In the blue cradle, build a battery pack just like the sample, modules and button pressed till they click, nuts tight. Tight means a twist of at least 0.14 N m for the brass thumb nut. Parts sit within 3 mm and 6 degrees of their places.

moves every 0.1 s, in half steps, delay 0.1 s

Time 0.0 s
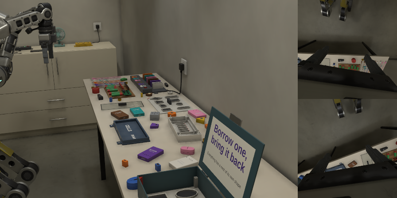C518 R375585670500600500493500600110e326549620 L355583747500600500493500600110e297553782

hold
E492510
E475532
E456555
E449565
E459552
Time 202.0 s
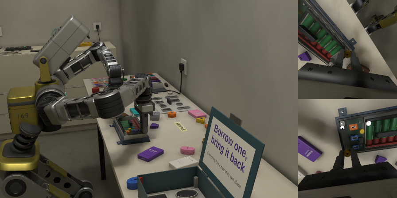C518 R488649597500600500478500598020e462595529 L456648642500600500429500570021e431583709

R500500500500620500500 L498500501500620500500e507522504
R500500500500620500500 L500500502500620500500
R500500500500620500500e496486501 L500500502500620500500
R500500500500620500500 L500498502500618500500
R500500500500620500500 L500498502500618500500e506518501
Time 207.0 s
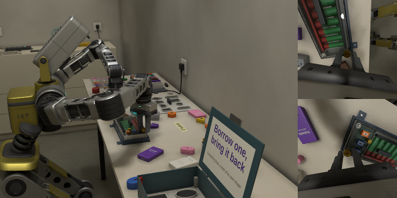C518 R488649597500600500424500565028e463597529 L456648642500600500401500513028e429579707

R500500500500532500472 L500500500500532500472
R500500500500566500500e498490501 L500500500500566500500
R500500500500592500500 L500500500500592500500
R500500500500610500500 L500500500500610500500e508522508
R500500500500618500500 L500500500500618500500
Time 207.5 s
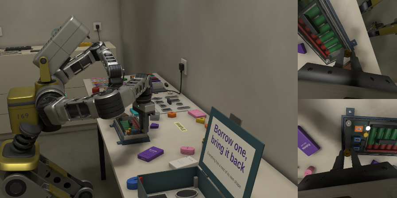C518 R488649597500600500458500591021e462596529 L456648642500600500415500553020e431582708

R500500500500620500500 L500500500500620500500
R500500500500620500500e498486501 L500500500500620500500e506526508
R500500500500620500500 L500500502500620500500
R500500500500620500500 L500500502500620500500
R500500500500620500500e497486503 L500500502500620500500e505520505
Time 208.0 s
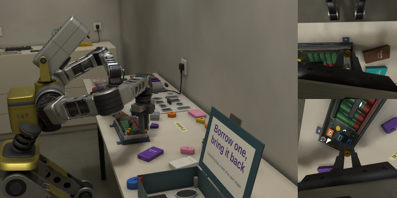C518 R488649597500600500563500578021e462593530 L456648642500600500510500599019e433589710

R500500500500620500500 L500500502500620500500
R500500500500620500500 L500500502500620500500
R500498500500620500500e497488503 L500500502500618500500
R502498500500618500500 L500500502500618500500
R502498500500618500500e495484503 L500500502500620500500e504514501
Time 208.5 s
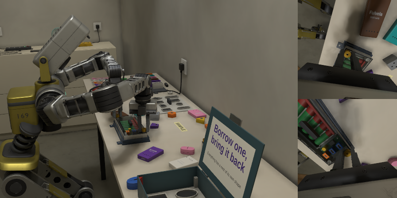C518 R488649597500600500594500466021e461589530 L456648642500600500597500524019e435597711

R502498500502620500500 L500500502502620500500
R500498500502620500500 L500500502502620500500
R502498500500620500500e495482505 L500498502500620500500
R502498500500620500500 L500498502500620500500
R502498500500620500500 L500498502500620500500e502510499
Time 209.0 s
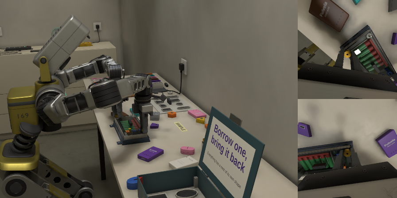C518 R488649597500600500522500403021e460586531 L456648642500600500572500430019e436601711

R502498500500620500500 L500498500500620500500
R500498500500620500500e492480506 L500498500500620500500
R500498500500620500500 L500500500500620500500
R500498500500618500500 L500498500500616498500e503510497
R500498500500602500500 L500498500500600500500
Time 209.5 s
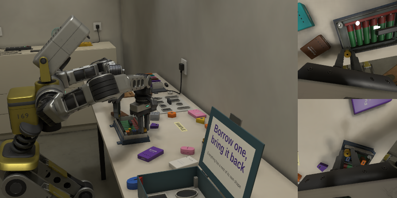C518 R488649597500600500422500438021e458581532 L456648642500600500468500405019e437605711

R500498500500574500510 L498498500500574500510
R500498500500514500507 L498498500500516500509
R500500500500454500500 L500500500500454500500e498488501
R500502498500410500500 L502502500500410500500
R500500500500390500500e505514495 L500500500500390500500
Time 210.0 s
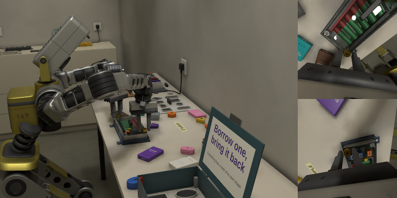C518 R488649597500600500405500470028e458580533 L456648642500600500437500423028e437605711

R500500500500382500500 L500500500500382500500
R500500500500380500500 L500500500500380500500
R500500500500380500500 L500500500500380500500e496480501
R500500500500380498500e503512497 L500500500500380500500
R500500500500380498500 L500500500500380500500
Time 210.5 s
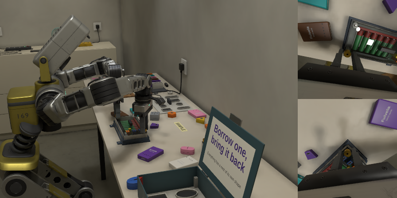C518 R488649597500600500482500402028e459585531 L456648642500600500539500408028e436601711

R500500500500380500500 L500500500500380500500
R500500500498380500500 L500500500500380500500
R500500500500382500500e502510499 L500500500500380500500e496478501
R500500500500382500500 L500500500500382500500
R500500500500380500500 L500498500500382500500
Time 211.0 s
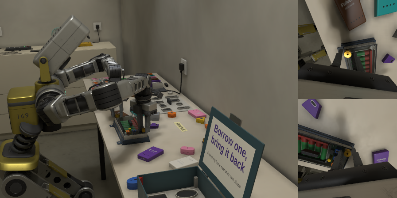C518 R488649597500600500581500441028e461589530 L456648642500600500600500495028e435597711

R500502500500380500500e502512499 L500500500500380500500e496480501
R500500500500380500500 L500500500498380500500
R500500500500380500500 L500500500498380500500e492476500
R500500500500380500500 L500500500500380502500
R500500500500380500500e502508499 L500500500500380500500
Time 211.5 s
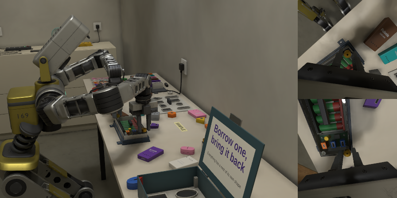C518 R488649597500600500582500557028e462593530 L456648642500600500538500593028e433590710

R500500500500380500500 L500500500500380500500
R500500500500380500500 L498500500500382500500e491474496
R500500498500382500500 L500500500500382500500
R500500500500382500500e502506500 L500500500500380500500
R500500500500384500500 L500500500500382500500
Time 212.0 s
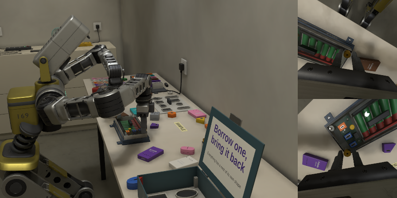C518 R488649597500600500496500600028e462595529 L456648642500600500442500582028e431585709

R500500500500398500500 L500500500500398500500e490472491
R500500500500420500500 L500500500500422500500
R500500502500454500500 L500498500500456500500
L500500500498484500500
L500500500
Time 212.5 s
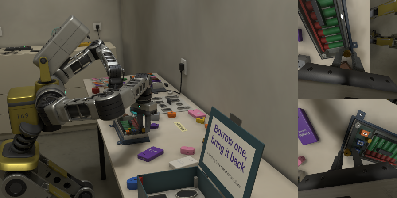C518 R488649597500600500425499566028e463597529 L456648642500600500401500514028e429579707

hold
R500500500500504500472 L500500500502506500472
R500500500500530500500 L500500500502532500500
R500500498500564500500e498490501 L498500500500564500500
R500500498500592500500 L500500500500592500500
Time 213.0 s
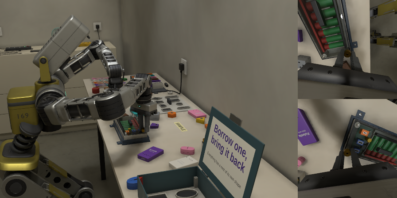C518 R488649597500600500431499572021e463597529 L456648642500600500403500523020e430580708

R500500500500610500500 L500500500500610500500e508524508
R500500500500618500500 L500500500500616500500
R500500500500620500500 L500500500500618500500
R500500500500620500500e497486503 L500500500500620500500e509524506
R500500500500620500500 L500500500500620500500
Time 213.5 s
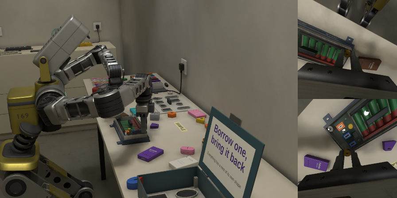C518 R488649597500600500523500597021e462595529 L456648642500600500466500594020e432587710

R500500500500620500500 L500500500500620500500
R500500502500620500500e497486503 L500500500500620500500e506522501
R500500502500620500500 L500500500500620500500
R500500502500620500500 L500500500500620500500
R501500502500618500500e497486503 L500500500500620500500e506518499
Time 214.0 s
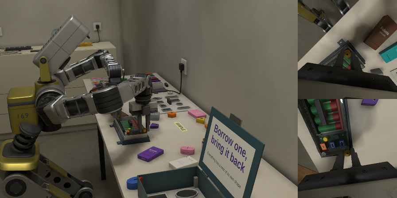C518 R488649596500600500598500521021e461591530 L456648642500600500570500572020e434593711

R501500502502618500500 L500500500500620500500
R501500502502620500500 L500500500500620500500
R501498502500620500500e495484503 L500500502500620500500
R501498502500620500500 L500500502500620500500e502510499
R502498500500620500500 L500500502500620500500
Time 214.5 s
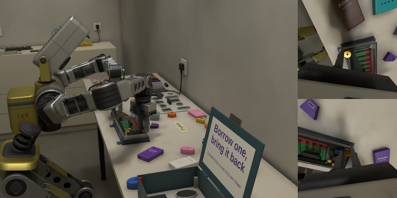C518 R488649596500600500562500422021e460588530 L456648642500600500595500468020e435599711

R502498500500620500500 L500500502500620500500
R502498500500620500500e493480504 L500500502500618500500
R502498500500620498500 L500500502500618498500
R502498500500620498500 L500500502500620498500e502512500
R502498499500620500500 L500498500500620500500
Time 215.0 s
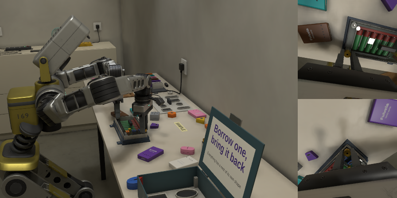C518 R488649597500600500457500410021e459583532 L456648642500600500513500401020e436603711

R502498499500618500500 L500498500500618500500
R502498499500602500500 L498498501500602500500e500504500
R500498498500576500510e492482506 L498498501500576500510
R500498498500522500507 L498498501500522500509
R500500500500466500500 L500500500500466500500
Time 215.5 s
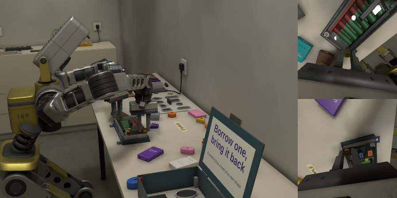C518 R488649597500600500401500485031e457579533 L456648642500600500426500433030e437606711

R500502500500422500500 L500502498500422500500
R500500500500396500500 L500500498500396500500
R500500500500386500500 L500500500500386500500
R500500500500384500500e505514497 L500500500500382500500e498482501
R500500500500382500500 L500500500500382500500
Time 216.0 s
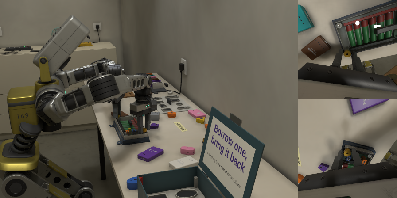C518 R488649597500600500435500424028e459583532 L456648642500600500486500401029e437604711

R500500500500382498500 L500500500500384500500
R500500500500384498500 L500500502500384502500e496482501
R500500500500384500500 L500500500500384502500
R500500500500384500500e504508501 L500500500500384500500
R500502500500384500500 L500500500500384500500
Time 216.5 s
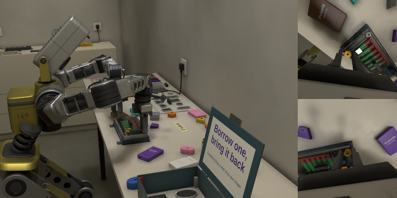C518 R488649597500600500547500412028e460588531 L456648642500600500588500452029e435599711

R500498500500384500500 L500498500500384500500
R500500500500384500500 L500500500500384500500e494476499
R500500500500384500500 L500500500500382500500
R498500500500384500500e502508499 L500500500500382500500
R500500500500384500500 L500500500500384500500
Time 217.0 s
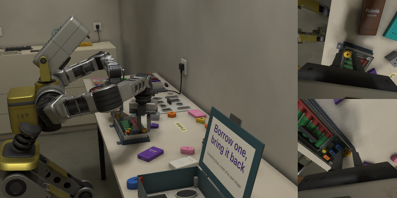C518 R488649597500600500600500490028e461591530 L456648642500600500589500546029e434594711

R500500500500384500500 L500500500500384500500
R500500500500384500500e502510499 L500500500500384502500e492478498
R500500500500384500500 L500500500500384500500
R500500500500382500500 L500500500500384500500
R500500500500382500500e502508499 L500500500500384500500e493476496
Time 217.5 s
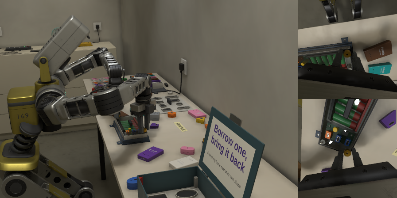C518 R488649597500600500555500584028e462593530 L456648642500600500500500600029e433589710

R500500500500384500500 L500500500500384500500
R500500500500388500500 L498500500500388500500
R502502500500408500500 L500500500500408500500e491476494
R500500500500434500500 L500500500500434500500
R500500500500464500500 L500498500500464500500
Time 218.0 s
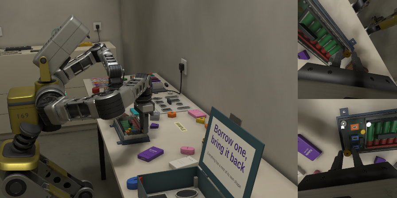C518 R488649597500600500458500591028e463596529 L456648642500600500415500553029e431582709

R500500500
hold
hold
hold
R500500500500524500484e498490501 L500500500500524500483
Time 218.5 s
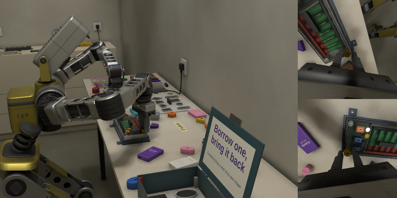C518 R488649597500600500444500583028e463597529 L456648642500600500408500538029e430581708

R500500500500552500500 L500500500500552500500
R500500500500582500500 L500500500500582500500
R500500500500604500500 L500500500500604500500e506520508
R500500500500614500500 L500500500500614500500
R500500500500616500500e496484501 L500500500500616500500
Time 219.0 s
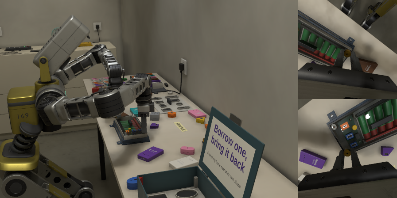C518 R488649597500600500508500600020e462595529 L456648642500600500452500588021e432585709

R500500500500616500500 L500500502500616500500
R500500500500616500500 L500500502500616500500
R500500500500618500500 L500500502500616500500e505520503
R500500500500618500500 L500500502500616500500
R500500500500616500500e497486503 L500500502500616500500
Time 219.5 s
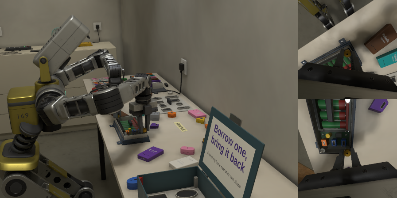C518 R488649597500600500592500539020e462592530 L456648642500600500556500583021e434592711

R500500500500616500500 L500500502500616500500
R502500500500616500500 L500500502500618500500
R502500500500616500500e495486503 L500500502502618500500e504514499
R502500500500616500500 L500500502502616500500
R502500500500614500500 L500500502500612500500
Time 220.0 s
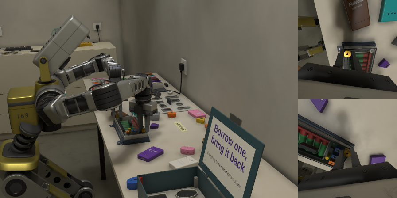C518 R488649597500600500577500437020e461589530 L456648642500600500599500489021e435597711

R502500500500594500500 L500500502500592500500
R500500500500566500500e496488501 L500500502500566500500e502504500
R500500500500536500500 L500500500502536500500
hold
L498500500500502500500
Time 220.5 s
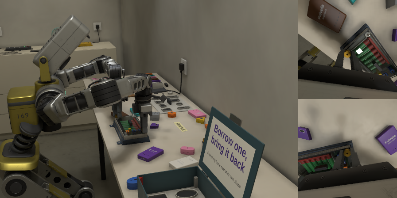C518 R488649597500600500524500403020e460586531 L456648642500600500574500432020e436600711

hold
hold
R500500500500518498500 L498500500500518500500
R500500500500542498500 L498500500500542500500
R500498500500566500500 L498500500500566500500
R500498500500582500500 L498500500500584500500
